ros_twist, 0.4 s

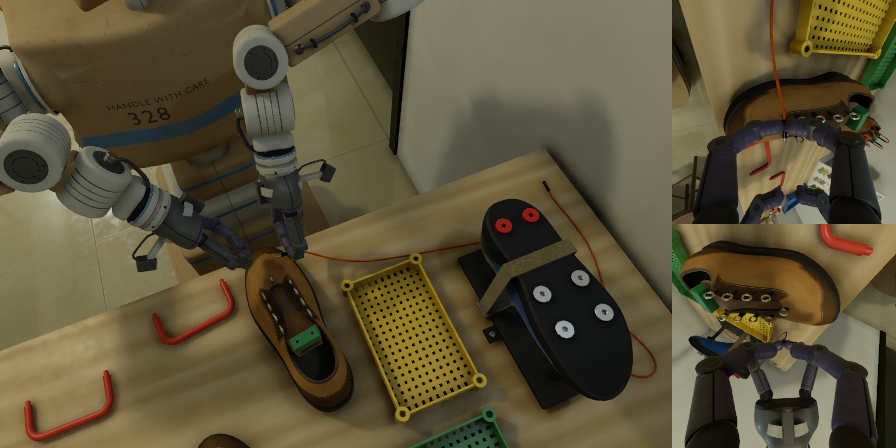R 447 4 134, 32 56 -77, -89 -9 -44, 13, tips 0 -15 130, 0 14 130. L 460 66 94, 51 -18 -84, 86 10 50, 0, tips 0 9 129, 0 -8 130. Base. Camera 803 30 794, -45 15 -88, 42 91 -5

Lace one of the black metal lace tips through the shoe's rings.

right_twist: {linear: {x: 0.016, y: 0.012, z: -0.034}, angular: {x: 0.00, y: 0.00, z: 0.00}}
right_gripper: {position: 0.012}
right_thumb: {thumb_x: 0.000, thumb_y: 0.000, thumb_z: 0.000}
right_index: {index_x: 0.000, index_y: 0.000, index_z: 0.000}
left_twist: {linear: {x: 0.004, y: -0.006, z: -0.007}, angular: {x: 0.16, y: 0.01, z: 0.09}}
left_gripper: {position: 0.000}
left_thumb: {thumb_x: 0.000, thumb_y: -0.005, thumb_z: -0.003}
left_index: {index_x: 0.000, index_y: 0.013, index_z: -0.009}
cmd_vel: {linear: {x: 0.000, y: 0.000}, angular: {z: 0.000}}
